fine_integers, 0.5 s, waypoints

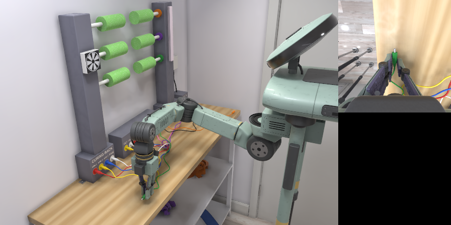R 559 359 43, 0 2 -100, 100 4 0, 11. Base. Camera 25 1091 753, 46 -79 -40, -87 -49 -3
55852,35938,4310,-21691,-22500,-241,1124,0,0,0

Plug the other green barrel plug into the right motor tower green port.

58417,27222,9547,-24613,-19441,-212,38,-9,1,0
